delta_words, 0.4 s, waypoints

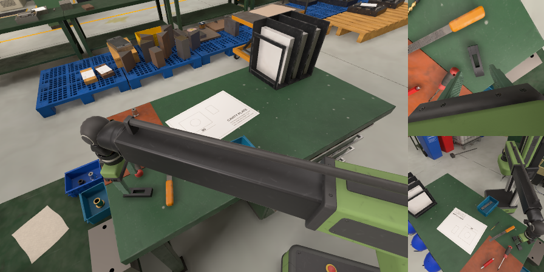R -306 585 349, -4 100 2, -4 2 -100, 66. Camera 678, -6 73 68, 100 8 0

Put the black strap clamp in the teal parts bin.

R down 75
